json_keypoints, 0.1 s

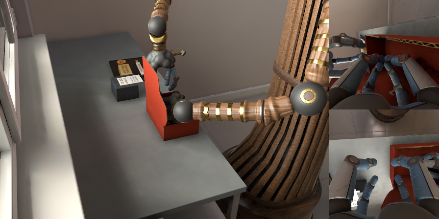R 573 -158 885, -4 10 -99, 73 68 4, 72, tips 0 -40 179, 40 0 179, 10 51 182, -40 0 179. L 583 -42 841, -11 -86 -50, -70 42 -57, 5, tips 0 14 178, 12 1 178, 1 -11 178, -11 2 178. Base. Camera 1021 1135 1675, -28 -78 -56, -94 33 0
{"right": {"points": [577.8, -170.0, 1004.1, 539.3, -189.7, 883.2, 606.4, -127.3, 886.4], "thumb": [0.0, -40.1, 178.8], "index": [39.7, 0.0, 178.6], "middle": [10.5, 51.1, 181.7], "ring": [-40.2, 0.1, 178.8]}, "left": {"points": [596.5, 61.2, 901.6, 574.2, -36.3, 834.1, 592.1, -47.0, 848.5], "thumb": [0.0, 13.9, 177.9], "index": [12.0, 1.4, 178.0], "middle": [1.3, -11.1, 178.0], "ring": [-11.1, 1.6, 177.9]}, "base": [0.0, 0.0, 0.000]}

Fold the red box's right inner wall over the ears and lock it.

{"right": {"points": [579.5, -176.0, 1000.5, 545.4, -192.7, 880.6, 601.8, -142.7, 881.3], "thumb": [0.0, -40.2, 178.8], "index": [40.1, 0.0, 178.7], "middle": [-16.5, 14.1, 165.7], "ring": [-39.9, 0.0, 178.6]}, "left": {"points": [598.3, 70.4, 900.6, 579.5, -29.1, 835.4, 593.8, -37.3, 846.8], "thumb": [0.0, 12.3, 176.4], "index": [8.3, 1.3, 176.0], "middle": [3.2, -8.3, 175.9], "ring": [-7.9, 2.6, 176.1]}, "base": [0.0, -0.1, -0.001]}
